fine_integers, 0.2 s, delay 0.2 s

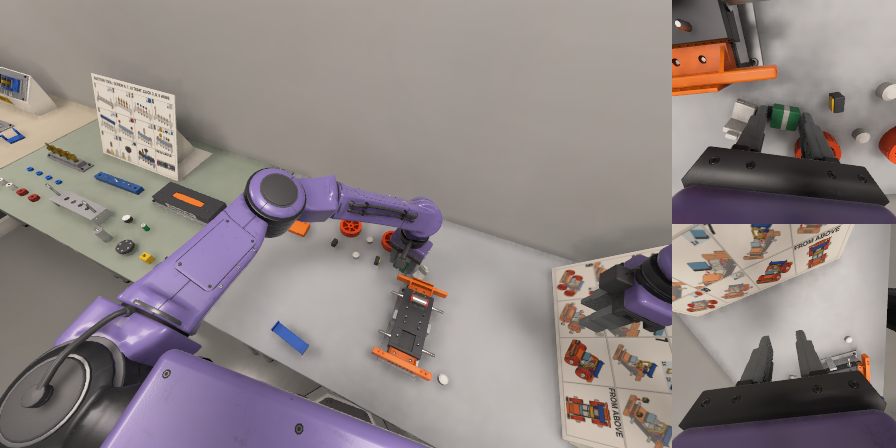R 410 -372 1062, 0 0 -100, -96 29 0, 34. L 528 -50 873, 0 0 -100, 40 92 0, 46. Base. Camera 122 22 1523, 59 19 -79, 30 -95 0
41016,-37169,106177,18674,-25252,50,3405,52835,-5016,87325,-6369,-30741,-19,4572,0,0,0

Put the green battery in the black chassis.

41011,-37151,106206,18676,-25252,54,3405,52906,-4935,87179,-6371,-30747,-27,13,-5,0,-3
